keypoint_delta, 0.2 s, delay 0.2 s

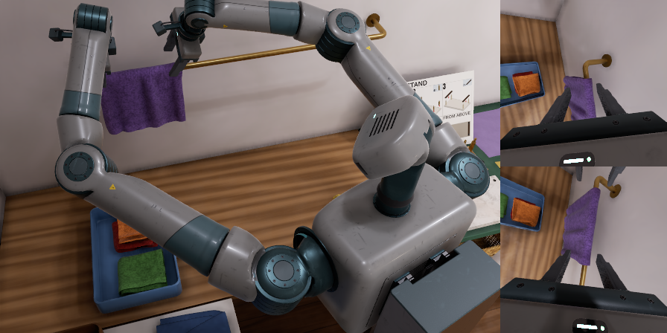R -220 735 1091, -40 81 42, -22 -53 82, 64. L -410 736 1040, -26 84 48, -22 -54 82, 64. Base. Camera 2099, 0 73 68, 100 0 0

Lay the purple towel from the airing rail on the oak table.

R487503524498499503499497502 L494502527499499501498500502 B500500500
